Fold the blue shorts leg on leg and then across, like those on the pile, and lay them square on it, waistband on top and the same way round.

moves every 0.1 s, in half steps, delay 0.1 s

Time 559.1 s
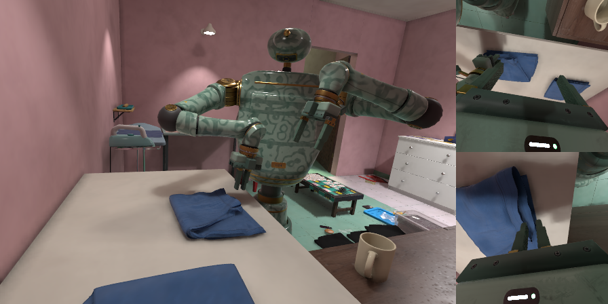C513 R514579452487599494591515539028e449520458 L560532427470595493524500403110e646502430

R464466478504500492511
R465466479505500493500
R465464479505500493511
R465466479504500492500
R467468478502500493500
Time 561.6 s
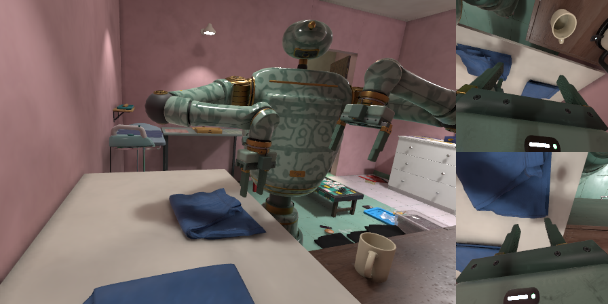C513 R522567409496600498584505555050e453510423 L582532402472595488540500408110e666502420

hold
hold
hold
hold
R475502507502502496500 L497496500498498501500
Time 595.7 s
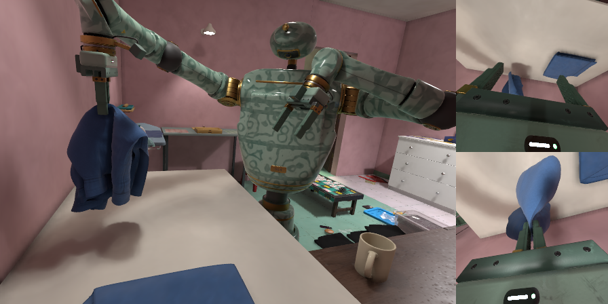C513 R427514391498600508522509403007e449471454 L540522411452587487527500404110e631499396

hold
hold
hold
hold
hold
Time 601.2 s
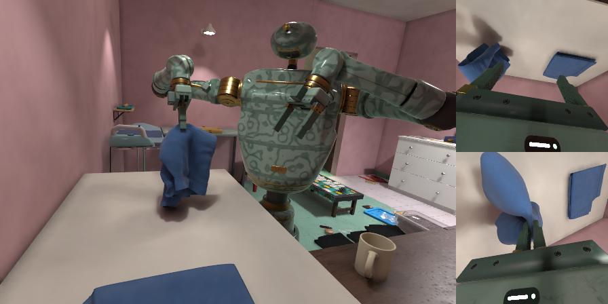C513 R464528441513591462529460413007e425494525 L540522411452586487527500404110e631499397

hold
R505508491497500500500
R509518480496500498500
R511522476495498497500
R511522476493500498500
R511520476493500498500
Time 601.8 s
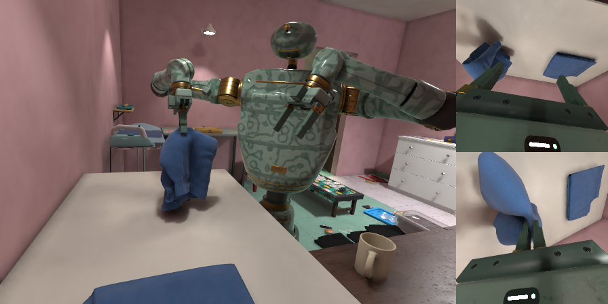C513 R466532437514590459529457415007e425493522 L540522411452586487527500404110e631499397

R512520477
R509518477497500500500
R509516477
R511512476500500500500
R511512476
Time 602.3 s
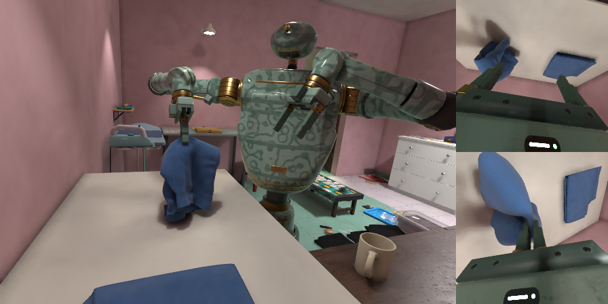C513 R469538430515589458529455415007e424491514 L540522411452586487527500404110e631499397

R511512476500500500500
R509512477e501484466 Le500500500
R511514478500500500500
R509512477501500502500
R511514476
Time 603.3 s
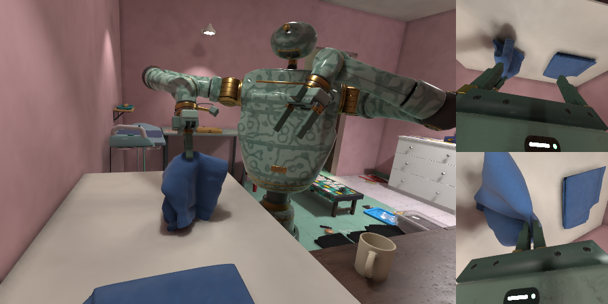C513 R474546416514591460529458414007e425486494 L540522411452586487527500404110e631499397

R510520474508500504500
R511522476508500504500
R511522476507500502500
R511522476507500502500
R511520476508500504500
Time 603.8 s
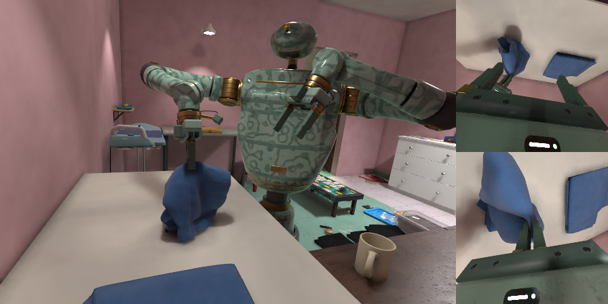C513 R477552409512594468530466411007e428484481 L540522411452586487527500404110e631499397

R511520476508500504500
R509520477508500504500
R508520478507500502500
R507512487504500502500
hold
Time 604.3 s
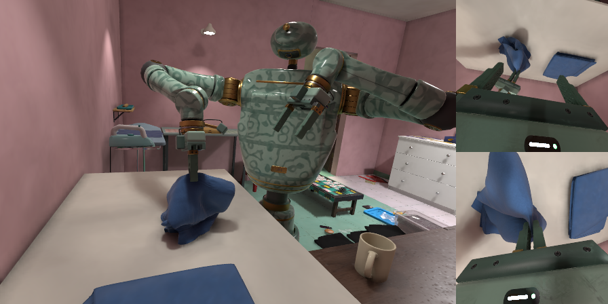C513 R480558403509596475531474409007e433485471 L540522411452586487527500404110e631499397

hold
R498498501
hold
hold
hold
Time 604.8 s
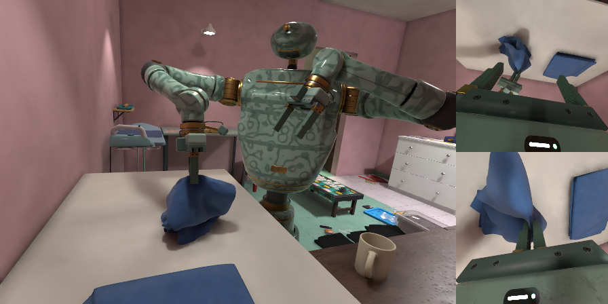C513 R480558403509597475531474409007e433485471 L540522411452586487527500404110e631499397

hold
hold
hold
hold
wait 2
R504502489504500502500
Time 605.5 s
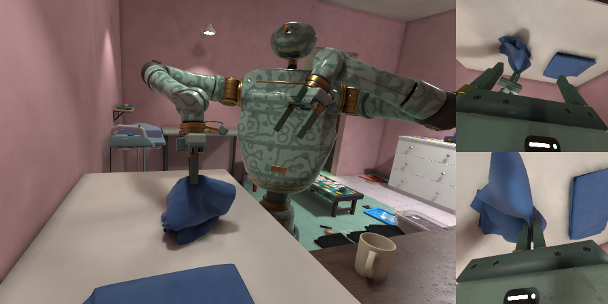C513 R480558403509596475531474409007e433485471 L540522411452586487527500404110e631499397

R508508475508500504500
R512510470511500504500
R512510470511500504500
R510510471509500505500
R510510471509500505500
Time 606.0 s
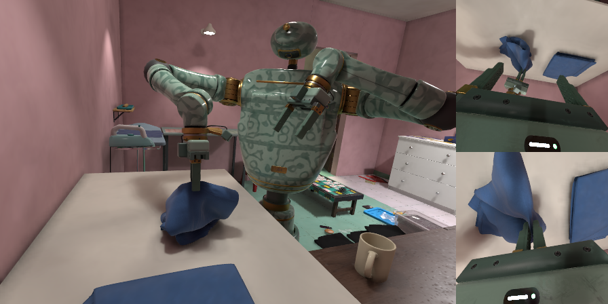C513 R482561395505599484532483407007e440485460 L540522411452586487527500404110e631499397

R509510470511500504500
R510508468511500504500
R510510471508502504500
R510510471508500504500
R510514474511500504500
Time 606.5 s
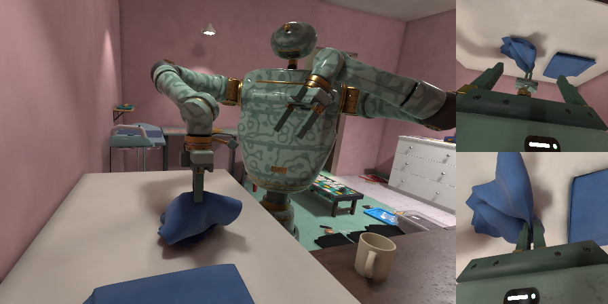C513 R485564387502600494532494405007e450487449 L540522411452586487527500404110e631499397

R508518478512500506500
R506520479511500504500
R508520478511500504500
R508520478511500504500
R508522478512500506500
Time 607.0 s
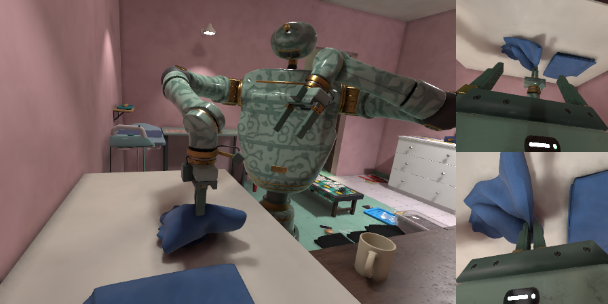C513 R487570381498600506532506405007e461492440 L540522411452586487527500404110e631499397

R508522478512500506500
R508520481509500505500
R504510489
R502502496501500502500
hold
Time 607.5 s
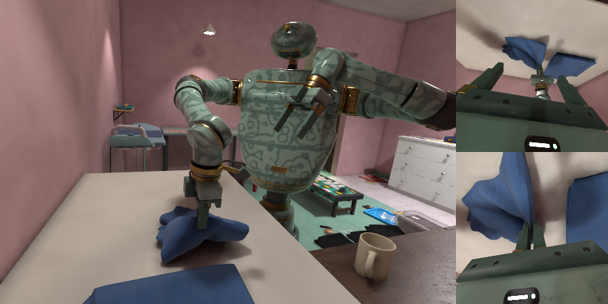C513 R488574376495599513531514406007e471498435 L540522411452586487527500404110e631499397

hold
hold
hold
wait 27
R501510502
R501522502
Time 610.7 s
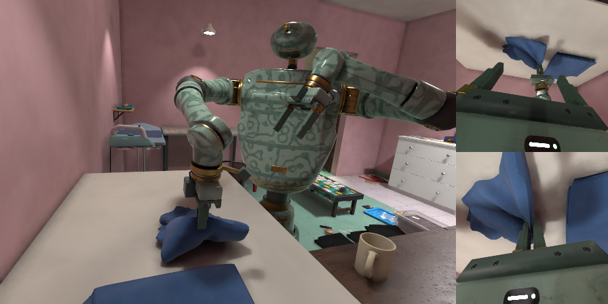C513 R488575376495599513531514406007e472498435 L540522411452586487527500404110e631499397

R500528500502500499500
R502528499
R503530500
R501528502
R501528502
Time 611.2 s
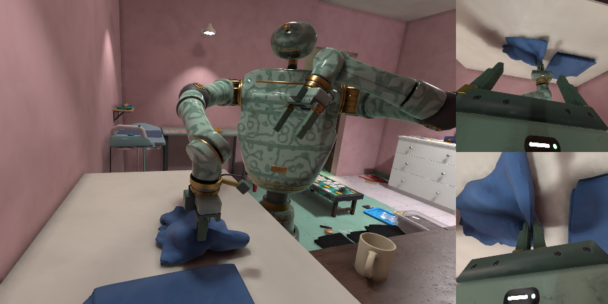C513 R489584376496599514531514406007e474504434 L540522411452586487527500404110e631499397

R502528499501498502500
R502530499
R500526500
R501516502
hold
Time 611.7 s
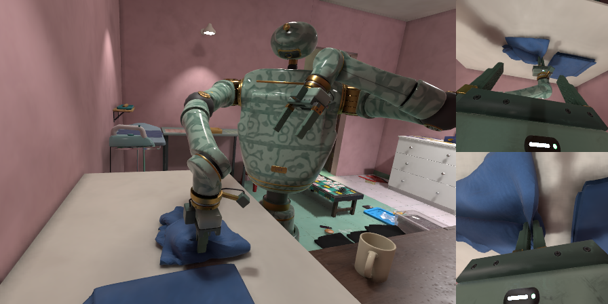C513 R489590376495599514532515406007e478509434 L540522411452586487527500404110e631499397

hold
hold
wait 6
R500502500499502498503
R500502497497502497511
R502500496497500497500
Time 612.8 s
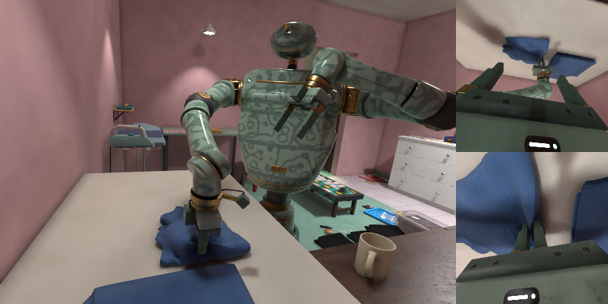C513 R489591375496599513531514406018e478510434 L540522411452586487527500404110e631499397

R502498496496500498509
R502500496
R502500496496500498508
R502500496496500498500
R502496496494500499507
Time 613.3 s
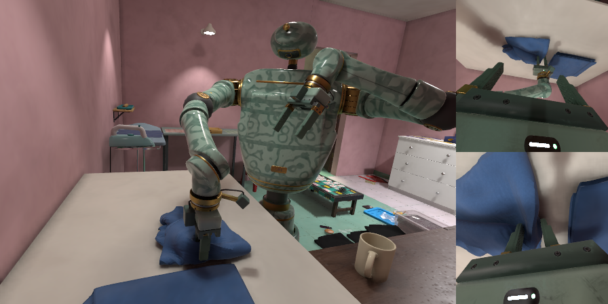C513 R489591374497599510532510406035e477509434 L540522411452586487527500404110e631499397

R503488497
R502478499496500498506e486476501
R499474498496500498500
R500472500496500498500
R498468501496500498500
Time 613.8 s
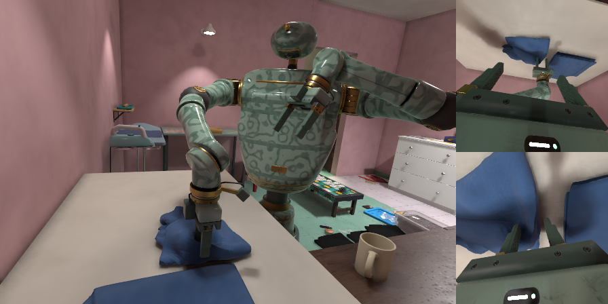C513 R490585373498600506532506405047e473504435 L540522411452586487527500404110e631499397

R496464501
R494460502
R495460504
R495460504499500498500
R493462504
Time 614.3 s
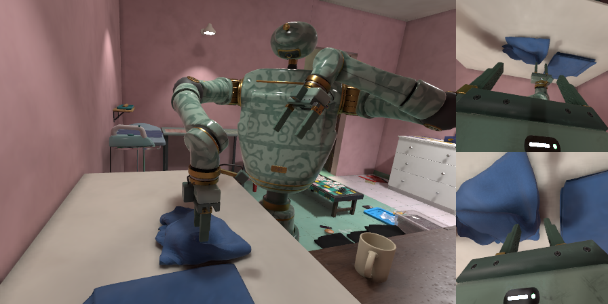C513 R489575374499600504532504405047e468497437 L540522411452586487527500404110e631499397

R481468502
R472474500
R464476501
R463476502
R463476502
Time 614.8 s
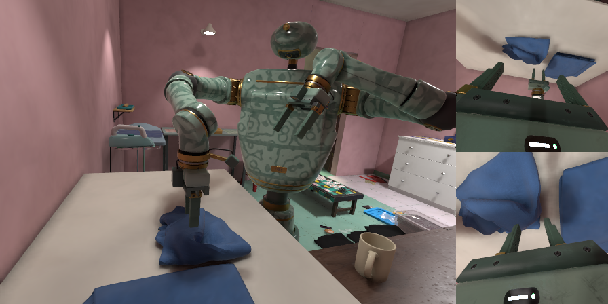C513 R481568374500600504532504405047e463494439 L540522411452586487527500404110e631499397

R464476501
R463476499
R466478499
R480486501
hold
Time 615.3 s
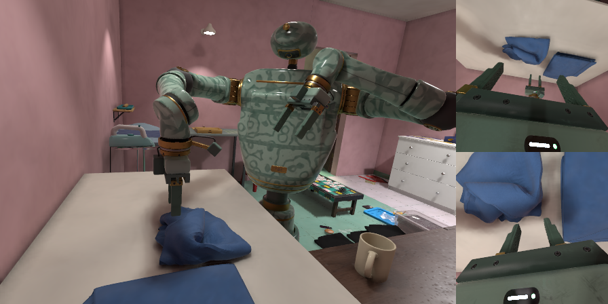C513 R472563374500600504532504405047e460492441 L540522411452586487527500404110e631499397

hold
hold
R497500505 L498500504 B501500501
R492500512500502500500 L494500508500502500500 B502501503
R485500520500504500500e479488515 L489498512500504500500 B504502507
R480498526500506500500e472482520 L485498517500504500500 B506502511
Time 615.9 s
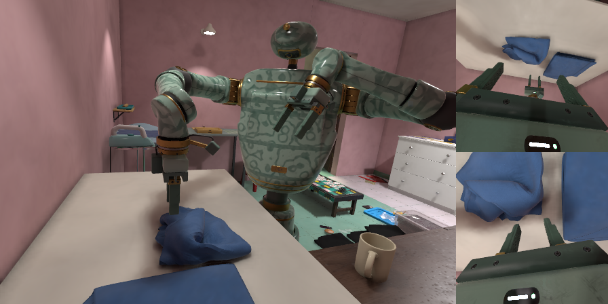C513 R472563374500600504532504405047e458490441 L540522411452586487527500404110e631499396

R475498536500506500500 L482500522500506500500 B508503515
R469500544500506500500 L477500526500508500500 B510503518
R465500549500508500500 L476500530500508500500 B511504519
R464498550500508500500 L473500533500508500500 B511504520
R462498554500508500500 L474498534500508500500 B512505521
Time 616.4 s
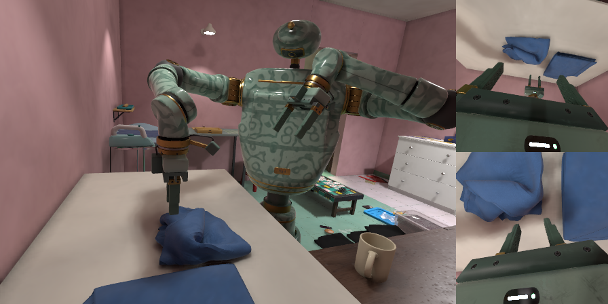C513 R472563374500600503531503405047e450487438 L540522411452587487527500404110e630498394

R462500554501508502500 L474498534500508500500 B512504522
R464500550503508500500 L474500531500508500500 B512504521
R467500548502508499500 L474500529500508500500 B511504520
R470498542500508500500 L477498526500506500500 B509504517
R475498536500506500500 L483498524500506500500e475506497 B507503514
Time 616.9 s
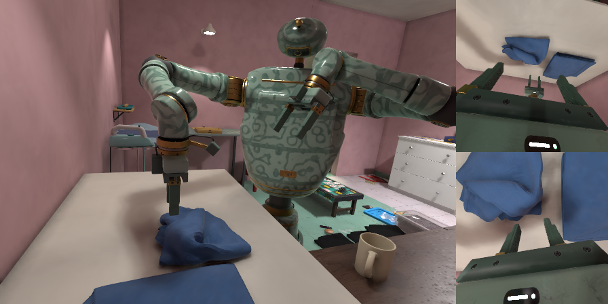C513 R472563373499600503532503405047e445485434 L540522410452587487527500404110e630496391

R482498528 L487498519e480508498 B506502511
R487498519500502500500 L489500512501502502500e487502500 B504501507
Le497500500
R498500504
hold
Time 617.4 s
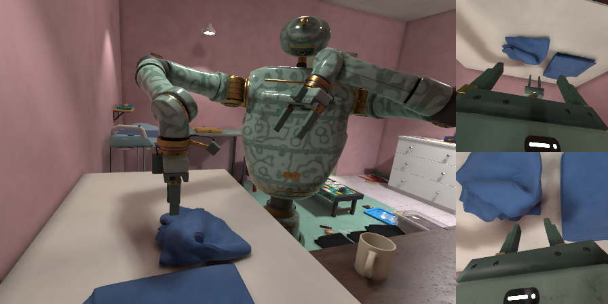C513 R472563373499600503532503405047e443485433 L540522410452587487527501404110e630497391

L501498502
hold
hold
hold
L490520490502500499492
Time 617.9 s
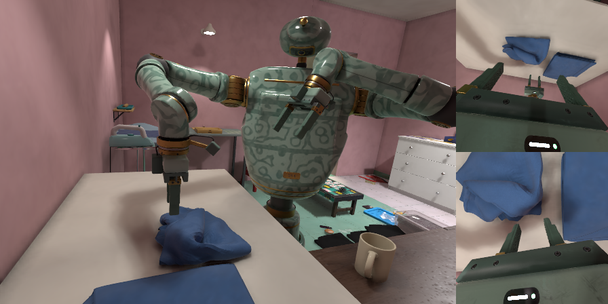C513 R472563374499600503532503405047e443485434 L540522411451586487527501404110e630497391

L478542476503498500484
L474550472503498500500
L474548475503498500492
L474548475503498500500
L474550475503498500493
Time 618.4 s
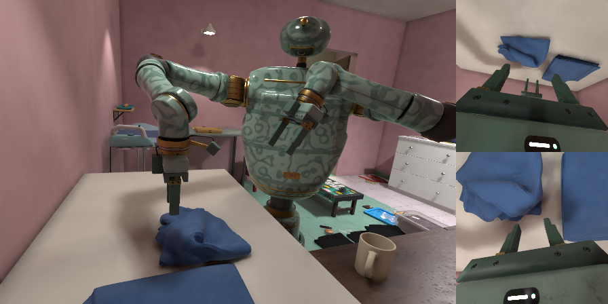C513 R472563374499600503532503405047e443485434 L533535404452587489529504404086e627508392

L474548472503498500500e482548510
L474548472502498499492e480546511
L476548473502498499500
L474548475503498500492
L474548475503498500500
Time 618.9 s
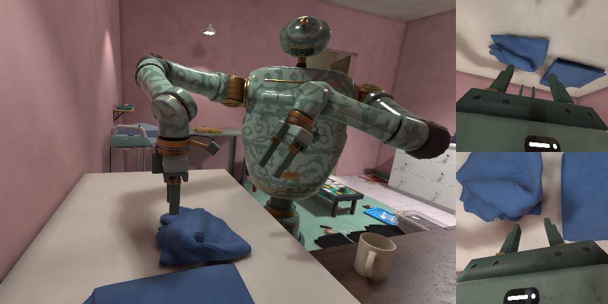C513 R472563374499600503532503405047e443485434 L526548396453588491530506405063e622519394

L476548473503498500492
L476548473503498500500
L474548475503498500500
L477548478
L479548481500500500496
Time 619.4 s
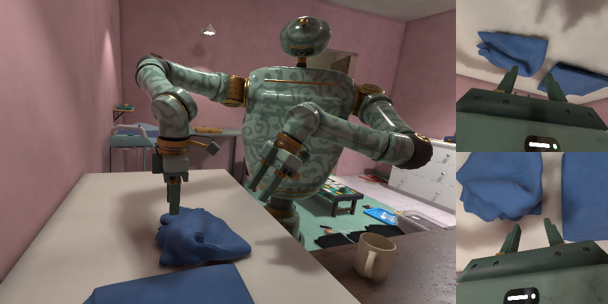C513 R472563374499600503532503405047e443485434 L519561389453588493532509406055e616527398

L482548484
L482546484
L480546482
L480548482500500500497
L480548482
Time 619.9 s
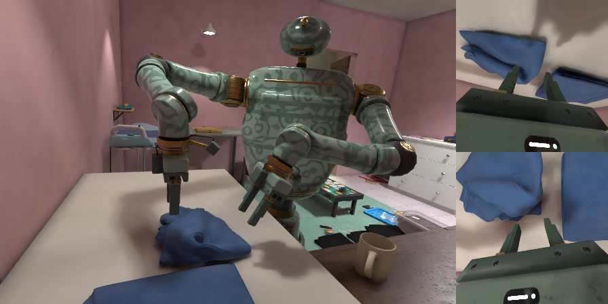C513 R472563374499600503532503405047e443485434 L514575384453588493531509405048e610533402

L485544484
L490526490
hold
hold
hold
L500510500
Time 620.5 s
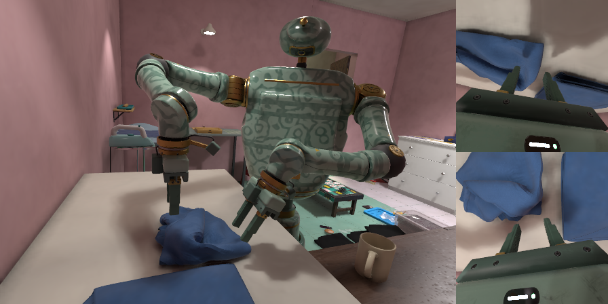C513 R472563374499600503532503405047e443485434 L511581382453588493531509405048e607535404

L500522500
L500526500
L499526498498498501500
L500526500
L500526500
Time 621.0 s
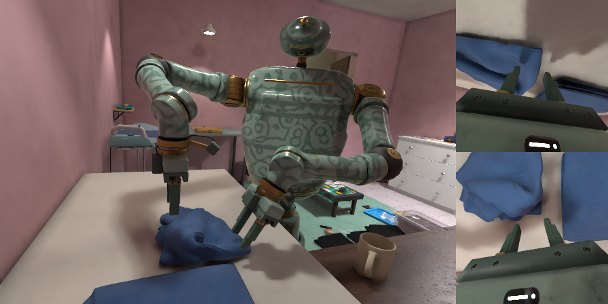C513 R472563374499600503532503405047e443485434 L511587382453588492532509406048e607538406

L502526499
L500526500
L500516500
hold
hold
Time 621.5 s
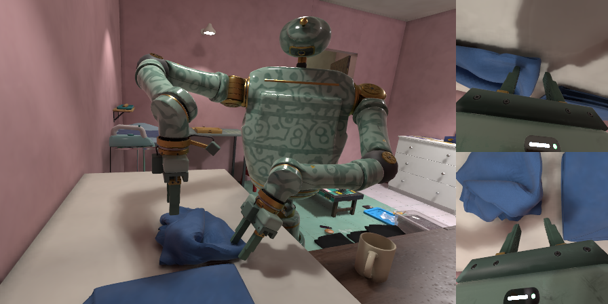C513 R472563374499600503532503405047e443485434 L511593381453588492532509406048e606540407

hold
L500502500
L500504500
L501504502
L501504502
L501506502
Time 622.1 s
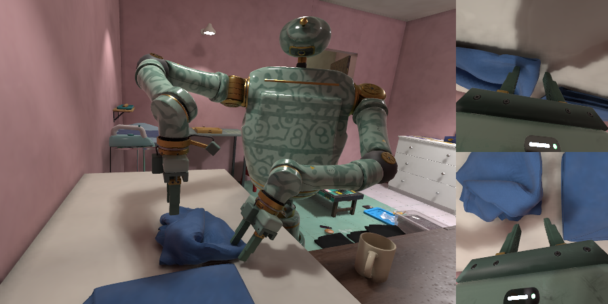C513 R472563374499600503532503405047e443485434 L511594381453588492532508406048e606540408

L500506500
hold
L500502500
L500504500
hold
hold
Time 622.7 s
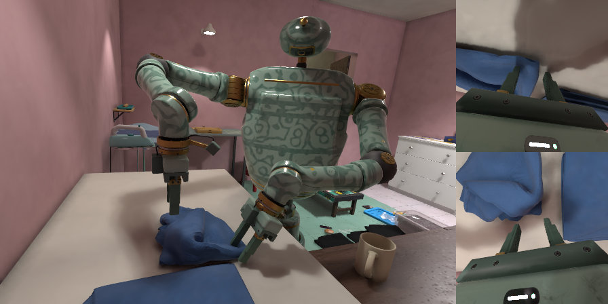C513 R472563374499600503532503405047e443485434 L511594381453588492532509406048e606540408

L501504502500500500495
L500504503
L498504504499500498490
L498504504
L501504504499500498493
L499506506
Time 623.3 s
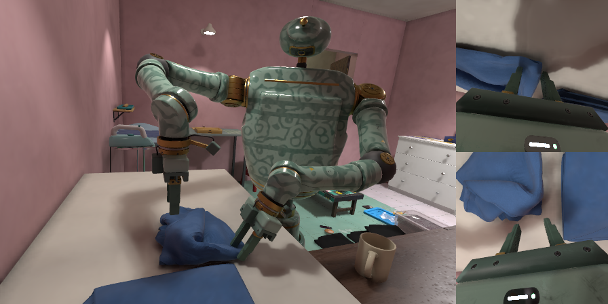C513 R472563374499600503532503405047e443485434 L510594382453588492532509406032e606541408

L499506506500500500496
L499504506
L501506504499500498494
L499506506
L499506506499500498494
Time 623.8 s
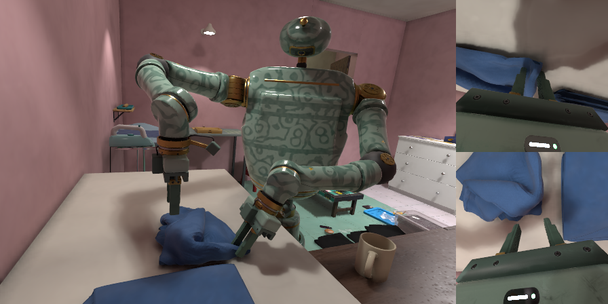C513 R472563374499600503532503405047e443485434 L510594383452588492532509406023e606541408

L498504507
L499506506500500500494
L499506506
L499504506502500499494
hold
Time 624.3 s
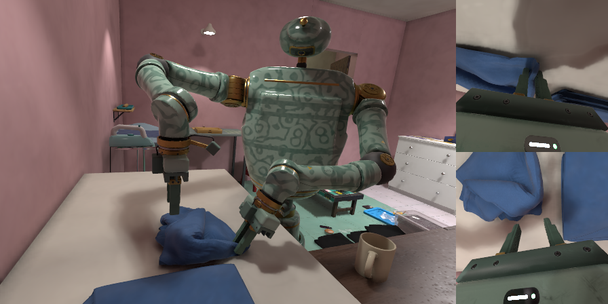C513 R472563374499600503532503405047e443485434 L510594384452587492532509406012e606541408

L499506506
L498506507499500498496
L498506507499500498495
L499506506
L499506506
